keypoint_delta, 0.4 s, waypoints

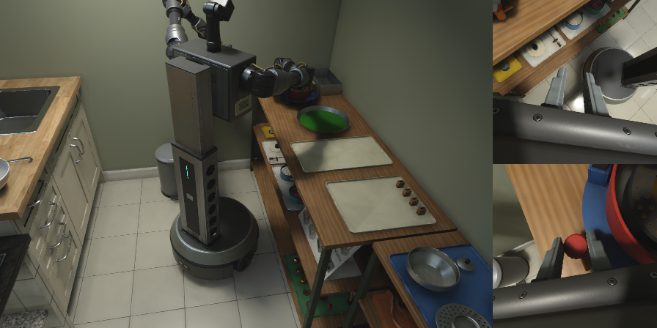R 201 983 2046, 4 79 61, 100 0 -6, 32. L -75 864 1989, 49 77 -41, -65 1 -76, 24. Base. Camera 1061, 2 62 79, 100 -2 0

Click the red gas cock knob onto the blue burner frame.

R499516500534502496469502500 L502501502498500498498500498 B500500500
